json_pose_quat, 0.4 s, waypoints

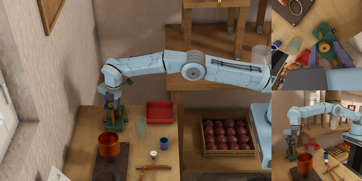R 794 -31 165, 7 2 -100, 87 -50 5, 40. Camera 544 1181 1224, 10 -78 -62, -100 -7 -6
{"arm": {"position": [0.794, -0.031, 0.165], "rotation": [0.009, 0.864, 0.502, 0.038], "gripper": 0.040}}

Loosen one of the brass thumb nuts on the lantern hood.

{"arm": {"position": [0.805, -0.022, 0.166], "rotation": [0.001, 0.991, 0.119, 0.061]}}
